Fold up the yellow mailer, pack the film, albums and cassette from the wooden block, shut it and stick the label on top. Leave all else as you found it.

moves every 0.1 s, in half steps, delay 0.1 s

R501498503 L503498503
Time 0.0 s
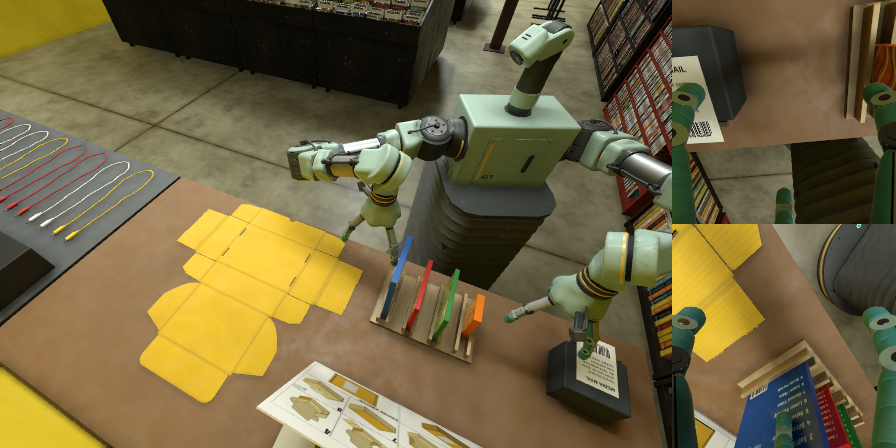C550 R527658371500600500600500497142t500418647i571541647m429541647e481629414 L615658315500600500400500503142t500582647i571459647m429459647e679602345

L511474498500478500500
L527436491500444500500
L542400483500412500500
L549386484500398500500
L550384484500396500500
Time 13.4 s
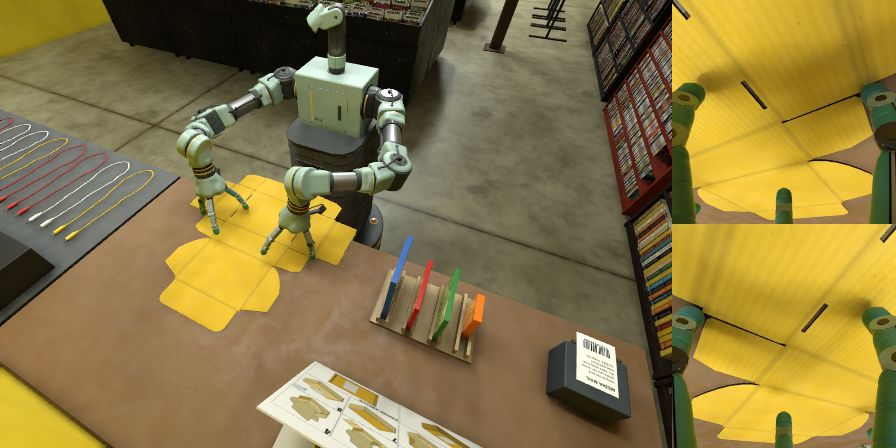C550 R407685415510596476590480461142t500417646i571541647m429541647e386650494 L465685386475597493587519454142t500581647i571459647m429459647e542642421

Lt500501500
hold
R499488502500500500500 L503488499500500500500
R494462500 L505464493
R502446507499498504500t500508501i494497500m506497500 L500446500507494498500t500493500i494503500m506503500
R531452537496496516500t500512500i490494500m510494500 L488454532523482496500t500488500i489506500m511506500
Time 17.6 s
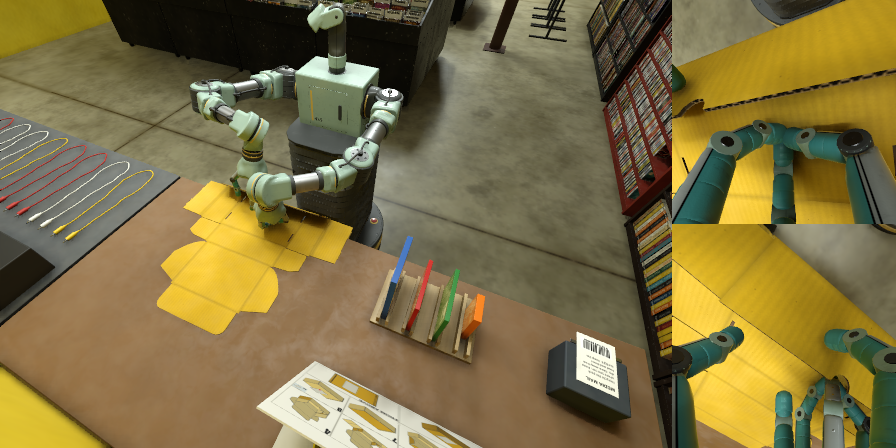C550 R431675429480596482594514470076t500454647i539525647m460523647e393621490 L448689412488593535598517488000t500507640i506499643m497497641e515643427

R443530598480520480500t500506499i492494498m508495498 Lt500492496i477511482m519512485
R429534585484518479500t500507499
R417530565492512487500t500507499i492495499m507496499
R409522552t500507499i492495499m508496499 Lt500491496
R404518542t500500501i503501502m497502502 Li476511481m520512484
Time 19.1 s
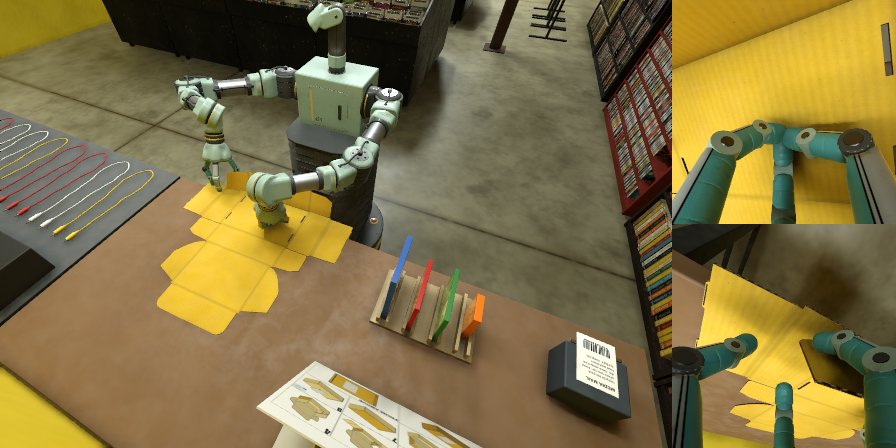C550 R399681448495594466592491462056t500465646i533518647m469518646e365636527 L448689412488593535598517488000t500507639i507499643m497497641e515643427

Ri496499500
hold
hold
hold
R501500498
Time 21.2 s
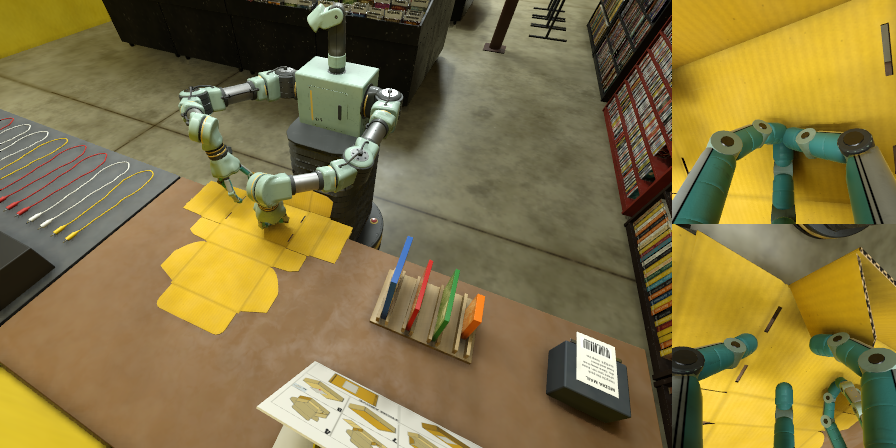C550 R421679436522597491589476462054t500465646i529518647m469518646e378635504 L448689412488593535598517488000t500507639i507499643m497497641e515643427

R520508509t500503500i497498500m503498500
R492492474500502500500t500511500i490494500m510494500
R483484441503508499500t500511500i490493500 L501516504500500500500m520512484
R505492415506526496500t500511500i490493500m510494500 L504486499495496502500t500497499i484506488m512508491
R537508409509544493500t500511500i490493500m510494500 L515452495488494504500t500506504i498498498m498499500
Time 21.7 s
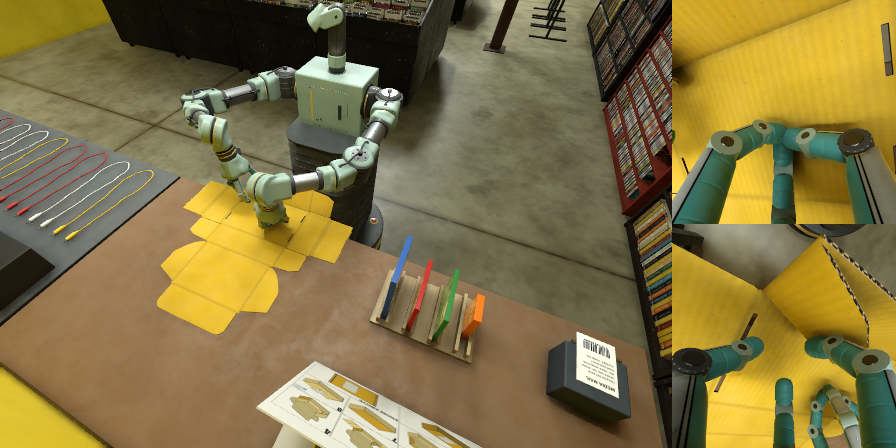C550 R425681435522597490589476461039t500473646i523514647m476514646e379636501 L448689412488593535598517488000t500507639i507499643m497497641e515643427

R552524432508542495500t500511500i490494500m510494500 L536424500473498505500t500520507i517487503m480489505
R548528462505528498500t500510500i493496500m510494500 L559410513458508504500t500526506i524483503m473484505
R532528488t500507497i490494495m510494495 L578414526446516502500m476486504
R517528500498504499500t500502500i497498500m502499500 L588418532439522499500
R508526501t500505498i492496496m507496496 L598424535435524498500t500504500
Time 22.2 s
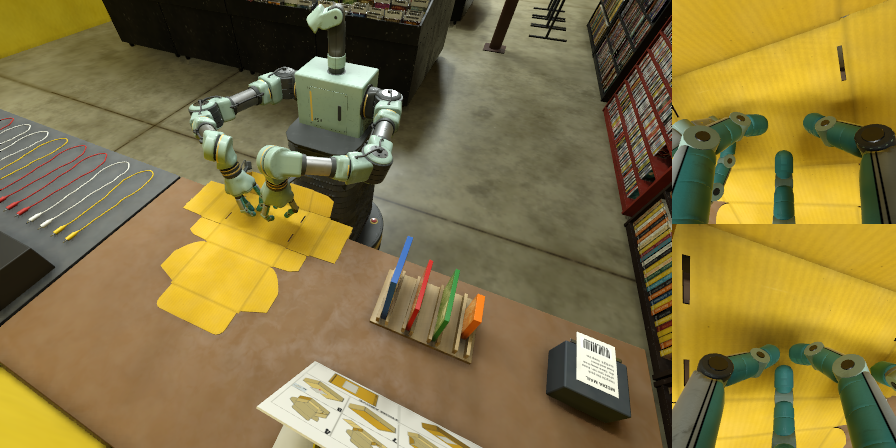C550 R433685421523597491576476440009t500488646i511506646m489506646e390639490 L456676412486598513597516482044t500532647i525485646m475485647e530636423

R506526502t500514493i483491489m516491490 L608428537434526495500
R506524502t500498501i501501501m499501501 L619438541442522496500t500506500i505497500m495497500
R506520502t500503499i492495496m508496496 L630462541463516497500t500514500i512493500m488493500
R506518502t500509495i484490488m515491489 L634492540482508498500t500515500i513492500m487492500
Ri482489487m516490489 L630522534i510494500m490494500
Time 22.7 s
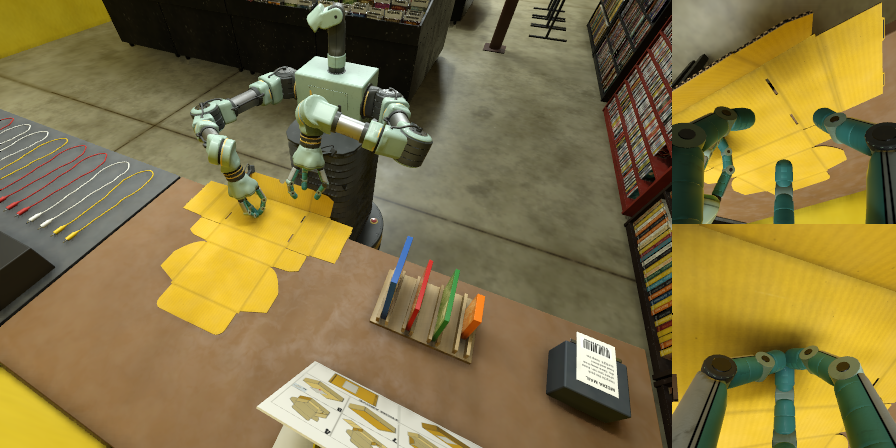C550 R433688421524597489575474440000t500494642i507505645m493505644e389642490 L480661419486594470592502462064t500540647i534480647m466480647e555623423

L606550526
L559586507
Rm516490489 L513602488t500493500i494504500m506504500
Rt500509495 L481594472t500488500i490506500m510506500
Ri483489487 L469564463t500488500i490506500m510506500
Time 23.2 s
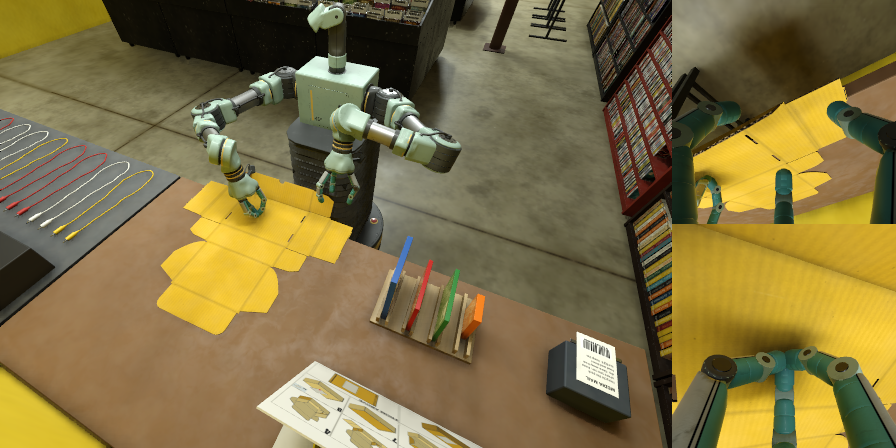C550 R434688421523597489575475439000t500495642i505504644m494504643e389642490 L499674423486594468592500461084t500550647i543475647m457475647e573632425

L473530463501500503500t500496500i496502500m504502500
Rt500510495 L483508466502502505500t500489497i486508496m514508496
Ri482489487m517490488 L489496471504502508500t500496500i496502500m504502500
L491494471504502508500t500488497i486508496m514508496
L491494471t500501501i502499501m498499501
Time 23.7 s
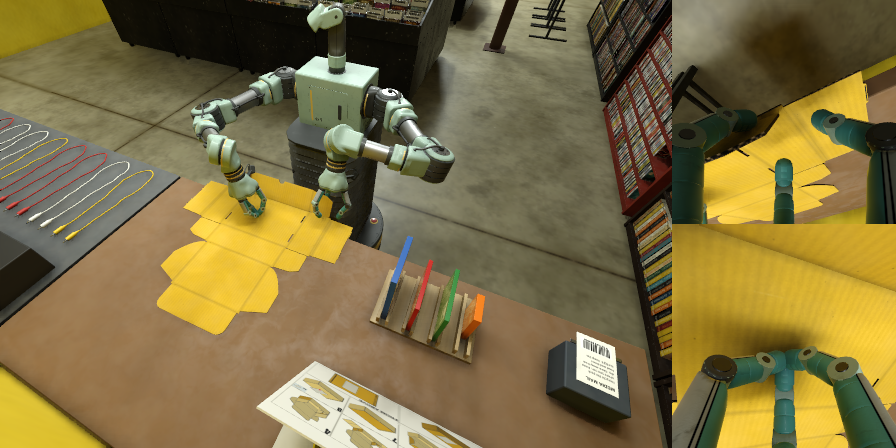C550 R434688421524597489575475439000t500495642i505504644m494504643e390642490 L494682415484594470592503460051t500534645i529483645m472484645e572638424

L490494469502500507500t500502501i502499501
L489494471504502508500i505497502m494497502
Rt500509495i483489487 L491496473i503497502
Rm516490489
hold
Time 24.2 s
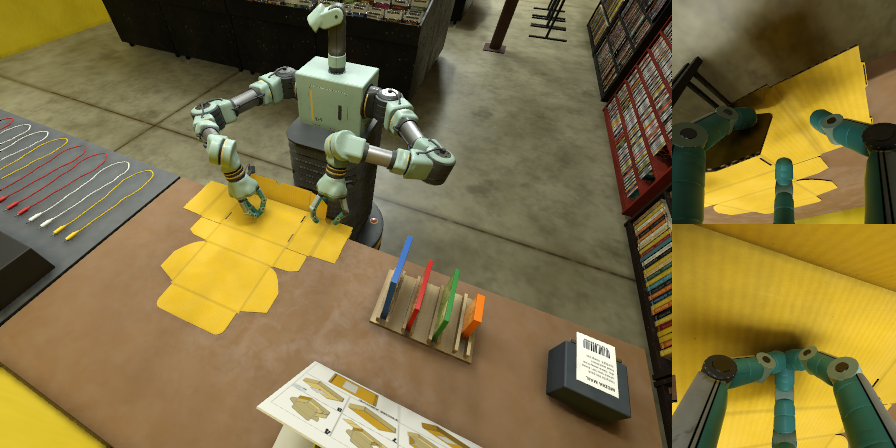C550 R434688421524597489575475439000t500495642i505504644m494504643e390642490 L492681409479594473591508459055t500535647i533482647m470483646e572640424

Li498499500
Li497499499
L500498500i496499499
Li496500499
hold
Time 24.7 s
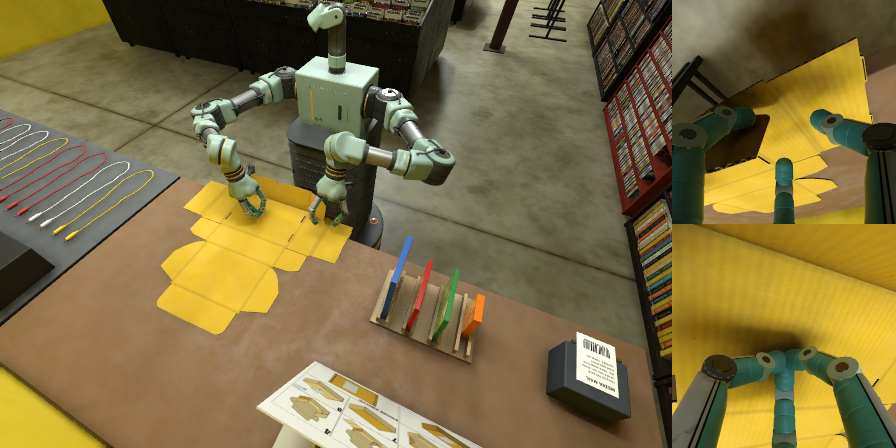C550 R434688421524597489575475439000t500495642i505504644m494504643e390642490 L491681408479594473591509459056t500535647i533481647m470483646e572640424

L498498499i496500499
hold
Li496501499
hold
hold
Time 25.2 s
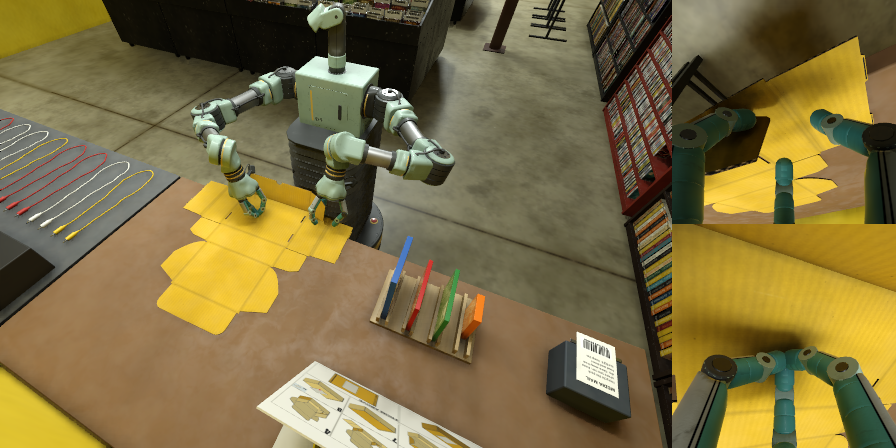C550 R434688421524597489575475439000t500495642i505504644m494504643e390642490 L491681408479594473591509459055t500535647i531481647m470483646e572640424

L474492484519502507500
L445488469536506511500
L421486467552508508500i497501500
L414486486552508502500
Rt500510495i482489487m516490488 L414490514540506495500
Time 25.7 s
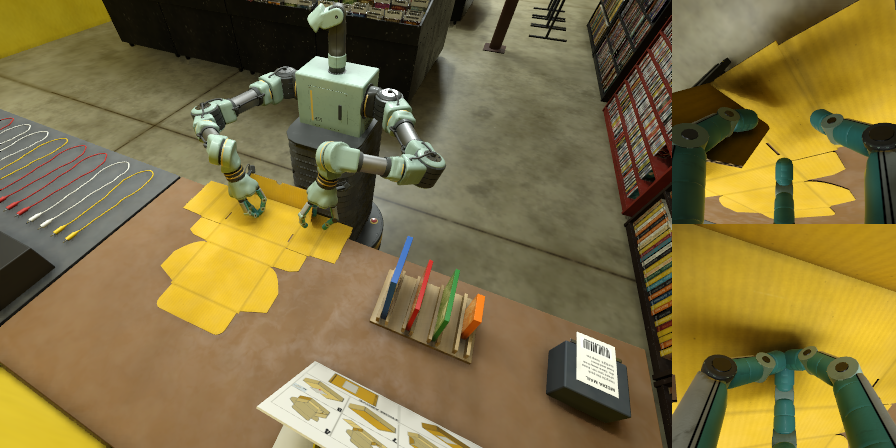C550 R434688421524597489575475439000t500495642i505504644m494504643e389642490 L482680404474597495589521459054t500535647i530483646m470483646e565641422

Rm517490488 L419494536524504494500
L433504556i500498500
L447508564503500497500
L468508548
L485496522i502498500
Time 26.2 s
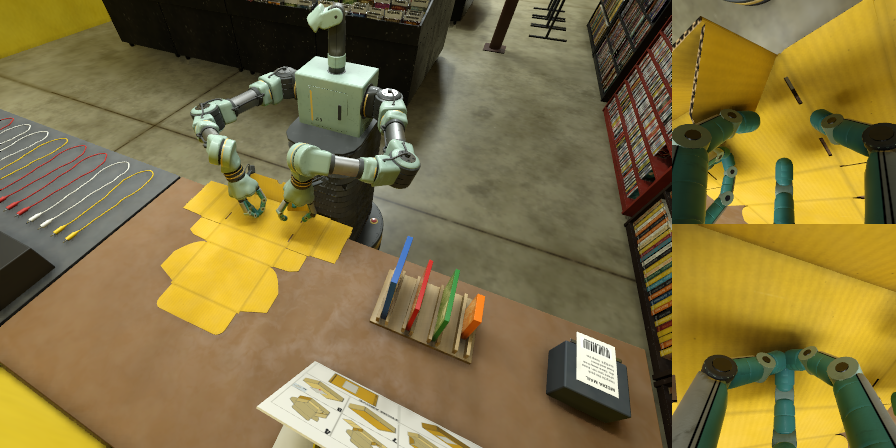C550 R434688421524597489575475439000t500495642i505504644m494504643e389642490 L466680414478597510589524461053t500535647i528483646m470483646e547640421

Rt500509495i483489487m516490488 L502458494i502498500
Rm516490489 L512418472499500504500t500504500i506496500m497498500
Ri483489488 L522412440497500514500t500512500i514492500m490494500
R503512503504500499500 L530434411495502526500i514492500
R504492508522500493500t500504498i489493492m510493493 L535470385491504537500i509496500
